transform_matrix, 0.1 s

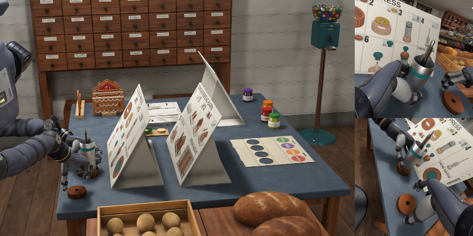R 371 -46 873, 0 0 -100, 50 87 0, 84, tips 15 -3 125, 24 96 125, 6 96 125, -10 40 66, -21 39 59. L 371 108 879, 41 -71 -57, -90 -43 -11, 47, tips 15 -15 124, 21 -77 125, 4 -77 125, -13 -74 121, -27 -88 110. Camera 958 -1598 1731, -13 92 -36, 99 14 -1
right matrix: -0.868 0.496 0.004 0.371 0.496 0.868 0.002 -0.046 -0.002 0.004 -1.000 0.873; gripper: 0.084; thumb: 0.015 -0.003 0.125; index: 0.024 0.096 0.125; middle: 0.006 0.096 0.125; ring: -0.010 0.040 0.066; little: -0.021 0.039 0.059
left matrix: 0.166 -0.898 0.406 0.371 -0.560 -0.425 -0.711 0.108 0.812 -0.109 -0.574 0.879; gripper: 0.047; thumb: 0.015 -0.015 0.124; index: 0.021 -0.077 0.125; middle: 0.004 -0.077 0.125; ring: -0.013 -0.074 0.121; little: -0.027 -0.088 0.110

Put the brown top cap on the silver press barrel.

right matrix: -0.868 0.497 0.003 0.371 0.497 0.868 0.003 -0.046 -0.001 0.004 -1.000 0.868; ring: -0.010 0.040 0.065
left matrix: 0.166 -0.898 0.407 0.371 -0.560 -0.425 -0.711 0.108 0.812 -0.110 -0.574 0.879; gripper: 0.032; thumb: 0.015 -0.037 0.120; index: 0.020 -0.065 0.123; middle: 0.004 -0.070 0.123; ring: -0.013 -0.071 0.121; little: -0.027 -0.089 0.109
